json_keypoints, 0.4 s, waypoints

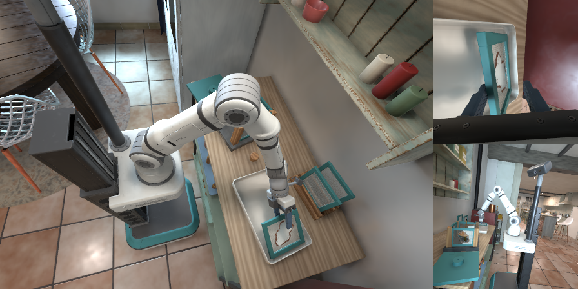R 509 -339 99, 8 -73 -67, 8 -67 74, 58. Base. Camera 124 -370 880, 24 46 -86, 96 -27 13
{"arm": {"points": [499.6, -250.8, 180.3, 506.3, -313.0, 70.8, 512.6, -364.9, 128.2]}, "base": [0.0, 0.0, 0.000]}

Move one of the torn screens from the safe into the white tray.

{"arm": {"points": [499.3, -250.2, 160.8, 504.6, -295.7, 32.3, 514.5, -382.0, 128.9]}}
